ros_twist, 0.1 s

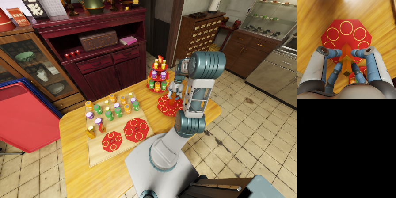R 376 -340 900, 2 -1 -100, 99 12 2, 44, tips 0 -32 157, 31 0 157, 0 31 158, -31 0 157. Base. Camera 5 124 1545, 54 -32 -78, -51 -86 0

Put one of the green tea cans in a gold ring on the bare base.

twist: {linear: {x: 0.000, y: 0.000, z: 0.049}, angular: {x: 0.00, y: 0.00, z: 0.00}}
gripper: {position: 0.044}
thumb: {thumb_x: 0.000, thumb_y: 0.000, thumb_z: 0.000}
index: {index_x: 0.000, index_y: 0.000, index_z: 0.000}
middle: {middle_x: 0.000, middle_y: 0.000, middle_z: 0.000}
ring: {ring_x: 0.000, ring_y: 0.000, ring_z: 0.000}
cmd_vel: {linear: {x: 0.000, y: 0.000}, angular: {z: 0.00}}
